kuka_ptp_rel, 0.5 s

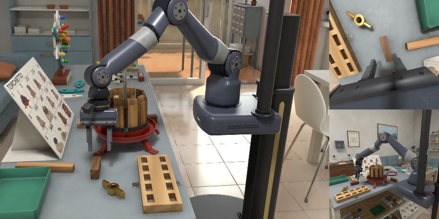R joints -31 59 60 11 56 118, 554 346 79, 1 20 -98, 100 -4 0, 48. Torso joints 517. Base. Camera 493 1378 587, -13 -93 -35, -99 13 2

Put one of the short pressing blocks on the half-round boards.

PTP_REL {A1 0.64, A2 2.93, A3 -1.82, A4 0.22, A5 -0.96, A6 -0.93}
GRIP(49.2)
